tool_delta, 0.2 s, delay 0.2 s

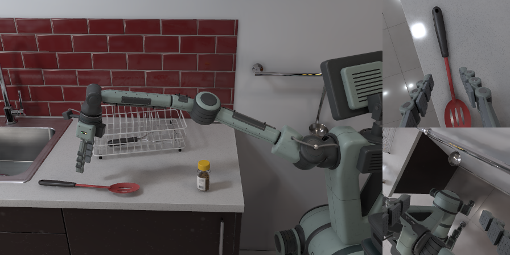R 803 407 1363, -54 84 6, 81 50 30, 116. L -347 660 1047, -25 97 3, 13 0 99, 49. Camera 765, 0 45 89, 100 0 0

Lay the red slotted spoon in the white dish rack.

R500500500 L495500527500500501500
